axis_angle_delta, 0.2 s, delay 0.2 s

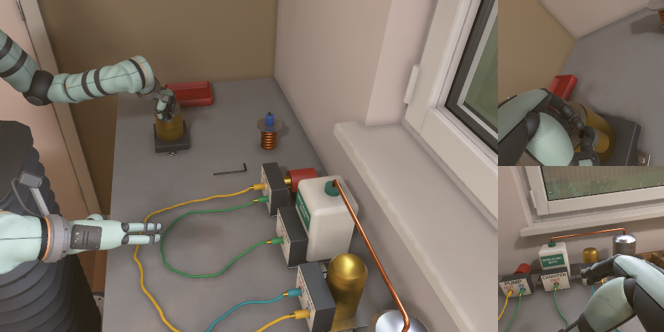R 383 -241 245, 36 70 -61, 89 -45 2, 81, tips 13 -10 103, 18 89 104, 3 90 105. L 459 285 113, 0 0 -100, -52 -85 0, 5, tips 15 -26 91, 15 -52 91, 6 -36 61. Base. Camera 473 -740 751, 16 76 -63, 98 -20 1

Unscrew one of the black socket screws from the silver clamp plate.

right position: 0.0 0.1 0.0; rotation: -0.91 -0.42 -0.04 0.1
left position: 0.2 0.2 0.0; rotation: 0.00 0.00 -1.00 51.5; gripper: 0.5; thumb: 0.1 0.0 0.0; index: 0.0 0.0 0.0; middle: -0.1 0.0 0.1
base: 0.0 0.0 0.0
